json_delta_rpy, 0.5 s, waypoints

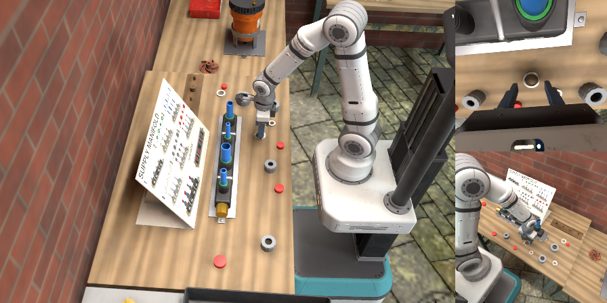R 365 -162 47, 0 0 -100, -4 -100 0, 55. Base. Camera 476 941 1276, 1 -63 -78, -100 -2 1

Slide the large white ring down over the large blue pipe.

{"arm": {"position": {"x": 1.2, "y": -0.7, "z": -31.7}}, "base": {"forward": 0.2, "left": 0.0, "turn_left": 0.0}}
